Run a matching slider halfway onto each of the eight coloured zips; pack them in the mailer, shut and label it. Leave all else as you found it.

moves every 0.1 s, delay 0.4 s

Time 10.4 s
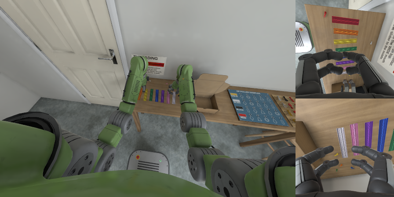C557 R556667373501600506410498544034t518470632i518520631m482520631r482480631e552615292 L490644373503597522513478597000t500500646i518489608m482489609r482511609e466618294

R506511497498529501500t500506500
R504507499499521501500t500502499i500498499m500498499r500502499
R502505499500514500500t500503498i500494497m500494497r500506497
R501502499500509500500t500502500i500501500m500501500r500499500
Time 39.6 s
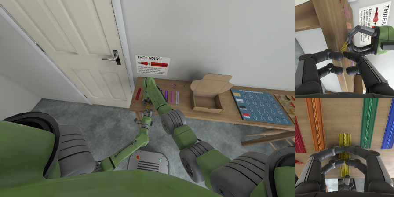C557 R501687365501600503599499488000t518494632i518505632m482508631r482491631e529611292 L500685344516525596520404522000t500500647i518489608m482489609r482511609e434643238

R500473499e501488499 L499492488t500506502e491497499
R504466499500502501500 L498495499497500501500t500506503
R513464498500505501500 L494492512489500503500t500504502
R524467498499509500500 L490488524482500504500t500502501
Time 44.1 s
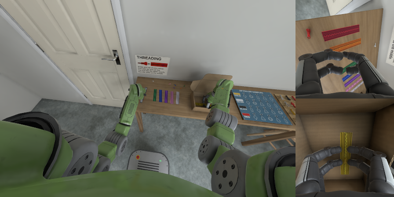C557 R622685356500600500486500401012t518486630i518514630m482514630r482486630e582610292 L487673375510587549534451580000t500500647i518489608m482489609r482511609e457636272

R498499499
hold
R498498499
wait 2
R499490499 L499508499
R499479499 L498516499
R499467499 L498519499
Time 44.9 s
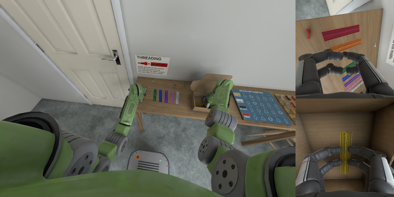C557 R622685356500600500486500401012t518486630i518514630m482514630r482486630e582610292 L487673375510587549534451580000t500500647i518489608m482489609r482511609e457636272

R498459499500501500500t500497500i500503500m500502500r500498500 L498519499
R493461501500509500500m500503500r500497500 L499515499
R487469503499519500500 L499509498
R482481504499529500500 L498504492
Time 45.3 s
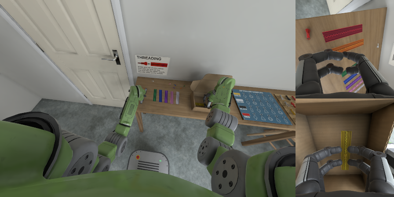C557 R622676357500600500486500401012t518486630i518514630m482514630r482486630e581608291 L487679375510587549534451580000t500500647i518489608m482489609r482511609e457637272

R478490505500536500500 L496502484
R476495506500538500500 L493502473
R476497507500539501500 L491501464
R475498507500539501500 L491501459t500497499
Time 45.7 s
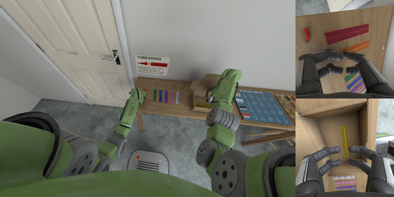C557 R617663358500600500460500408017t518483630i518517631m482517631r482483630e579605291 L487683374510586549534450580000t500501647i518489608m482489609r482511609e457638270

R474498507500538500500 L491501458
R473499507500538500500e489503505 L491501462t500497499
R474499507500539500500 L492502469
R474499508500539500500 L495502479
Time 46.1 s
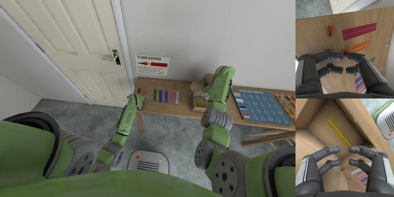C557 R607662361500600500416500446017t518483630i518517631m482517631r482483630e574608292 L484683360511586549534450580000t500501647i518489608m482489609r482511609e453640257

R474500508500539501500 L497501488
R474499507500539501500 L499498494t501497499
R474500507500539500500 L499493497
R475501507500539500500 L500485499t500499499
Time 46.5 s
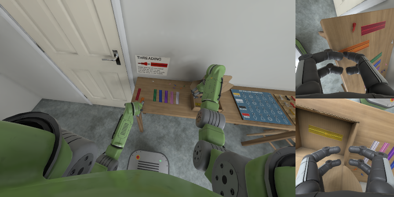C557 R596662365501600500400501502017t518483630i518517631m482517631r482483630e569611294 L481684348511586550534450580000t500501647i518489608m482489609r482511609e448640245

R476503506500538500500 L500479502499500501500t500501500
R474507506501534500500 L500475508491497502500t500502501
R472514507501528500500 L502473514482495503500
R470523509500516501500 L503477515482495503500
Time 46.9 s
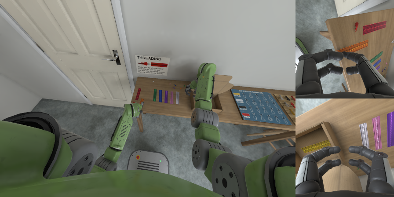C557 R585663369500600500418500558017t518483630i518517631m482517631r482483630e564613295 L481681346511587549534451580000t501498646i518489608m482489609r482511609e448639244

R470530510 L502483512487496502500
R477527507 L501491505493497501500
R485517502501500500500
R492507499
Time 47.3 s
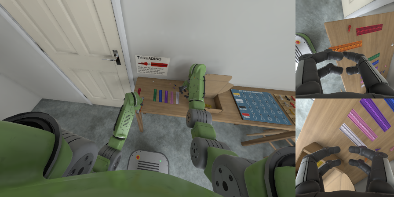C557 R573669372500600500448500585017t518483630i518517631m482517631r482483630e559617297 L481671351505595532531468590000t500500647i518489608m482489609r482511609e454635261

R498502498 L499499498
R500500499
hold
hold
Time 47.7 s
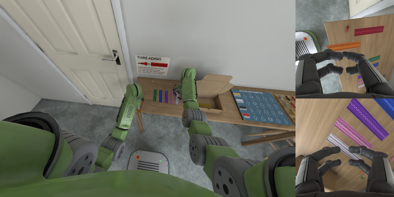C557 R565678374500600499449500586017t518483630i518517631m482517631r482483630e556618298 L482669352503596526529474592000t500500647i518489608m482489609r482511609e456633266

hold
hold
R501499499
R501499499
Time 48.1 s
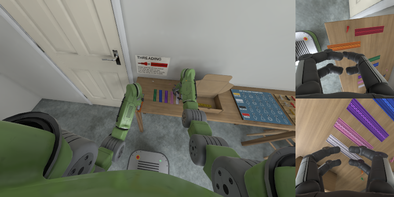C557 R565678374500600500448500586017t518483630i518517631m482517631r482483630e556618298 L482669352503596526529474592000t500500647i518489608m482489609r482511609e456633266

hold
hold
B503501500
B512505500
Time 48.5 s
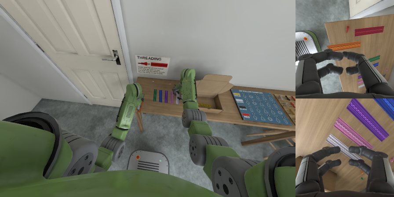C557 R566678375500600500448500586017t518483630i518517631m482517631r482483630e556618298 L482669352503596526529474592000t500500647i518489608m482489609r482511609e456633266

B524509500
B534512500
B541514501
B542515501
B537514500
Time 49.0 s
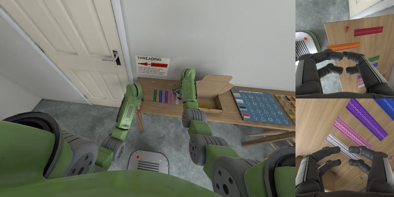C556 R565678376500600501448499586017t518483630i518517631m482517631r482483630e556618301 L481668353503596527529474592000t500500647i518489608m482489609r482511609e455633269

B529511500
B517506500
hold
L502497495
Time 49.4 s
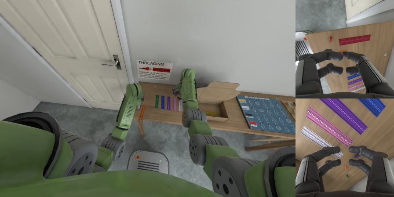C557 R566679374500600499448500586017t518483630i518517631m482517631r482483630e556618298 L482669352503597526529475592000t500500647i518489608m482489609r482511609e456633267

hold
hold
hold
hold
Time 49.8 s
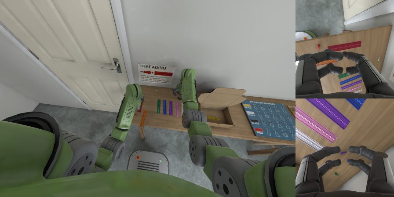C557 R566678374500600500448500586017t518483630i518517631m482517631r482483630e556619297 L482668351503596526529474592000t500500647i518489608m482489609r482511609e456633265

hold
hold
hold
hold
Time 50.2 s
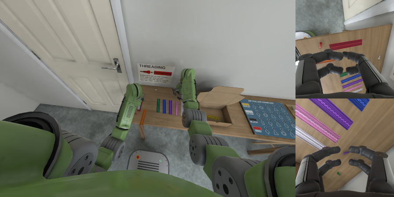C557 R566678375500600500448500586017t518483630i518517631m482517631r482483630e556618298 L482669352503597526529474592000t500500647i518489608m482489609r482511609e456633267

R509500498
R519502497
R527503496
R530503495
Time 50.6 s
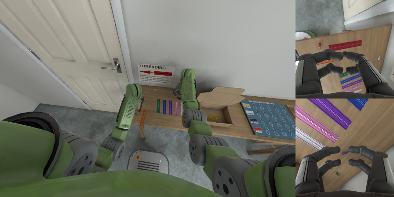C557 R566678375500600500448500586017t518483630i518517631m482517631r482483630e556618298 L482668352503596526529474592000t500500647i518489608m482489609r482511609e456633266

R525502495
R517501496
R508500497
hold
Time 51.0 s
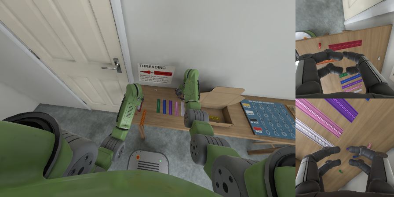C557 R576680373500600500448500586017t518483630i518517631m482517631r482483630e561618297 L482669352503596526529474592000t500500647i518489608m482489609r482511609e456633266

R499499499
hold
hold
hold
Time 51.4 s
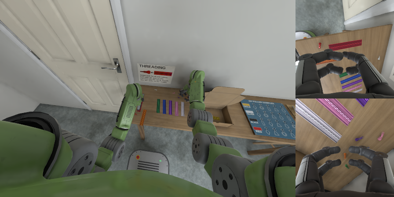C557 R581680372500600500448500586017t518483630i518517631m482517631r482483630e563618297 L482669352503596526529474592000t500500647i518489608m482489609r482511609e456633266

R501507499
R501514500
R501513500
R501509500501501500500
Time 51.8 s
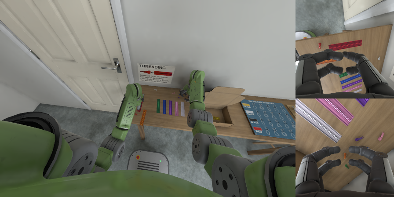C557 R581680372500600500448500586017t518483630i518517631m482517631r482483630e563618297 L482669352503596526529474592000t500500647i518489608m482489609r482511609e456633266

R500506499
R499505498
hold
R500500499
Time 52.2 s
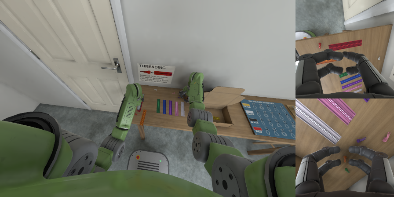C557 R582686373500600500449500586017t518483630i518517631m482517631r482483630e563619297 L482669352503596526529474592000t500500647i518489608m482489609r482511609e456633266

hold
Rt500506500i500495500m500495500r500505500
hold
Ri500495500m500495500r500505500
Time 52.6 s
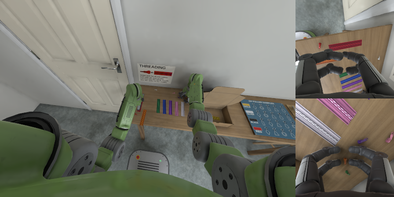C557 R582687373500600500449499586017t518483630i518517631m482517631r482483630e563619297 L482669352503596526529474592000t500500647i518489608m482489609r482511609e456633266

Rt500503500i500495500m500495500r500505500
Rt500503500i500495500m500495500r500505500
Ri500495500m500495500r500505500
Rt500503500i500495500m500495500r500505500
Rt500504500i500496500m500500499r500500499
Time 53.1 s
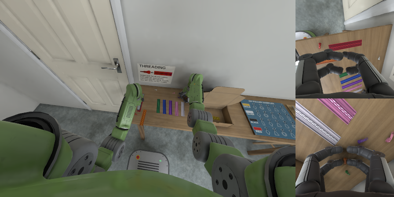C557 R582687373500600500449500586006t518489630i518511631m482511631r482488631e563619297 L482669352503596526529474592000t500500647i518489608m482489609r482511609e456633266

Rt500504500m500500499r500500499
Rt500501499i500497498m500495497r500505497
Rt500500498
hold
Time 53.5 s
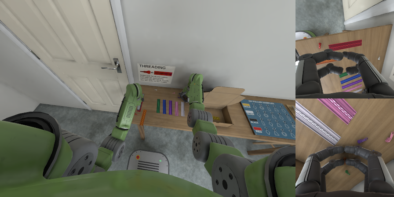C557 R582687373500600500449499586000t518493631i518506631m482509632r482491632e563619297 L482669352503596526529474592000t500500647i518489608m482489609r482511609e456633266

Ri500497498
R500495499
R500488499
R496485498500493500500
R488487496500482500500
R482492494500472499500
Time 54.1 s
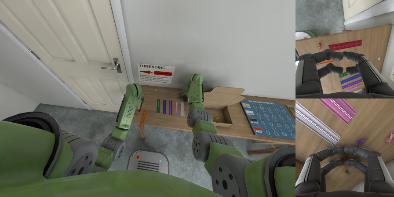C557 R582687373500600500449500586000t518492630i518506630m482509631r482491631e563619297 L482669352503596526529474592000t500500647i518489608m482489609r482511609e456633266

R479496492500466499500
R477498492500463500500
R477499492500462500500
R478499492500463500500
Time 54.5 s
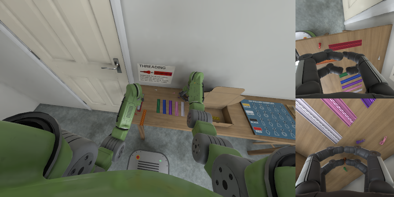C557 R578682372500600501434499575000t518492630i518505630m482509631r482491631e561620295 L482669352503596526529474592000t500500647i518489608m482489609r482511609e456633266

R477499492500463500500
R477499492500462500500
R477499492500462500500
R477499492500463500500
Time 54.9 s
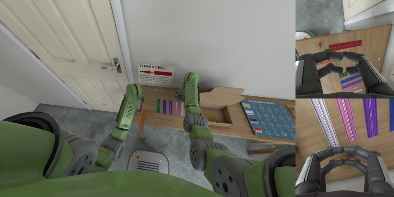C557 R569682369500600501404500529000t518492630i518505630m482509631r482491631e557623291 L482669352503596526529474592000t500500647i518489608m482489609r482511609e456633266

R478499492500463499500
R478499492500462499500
R477499492500462500500
R477499492500463500500
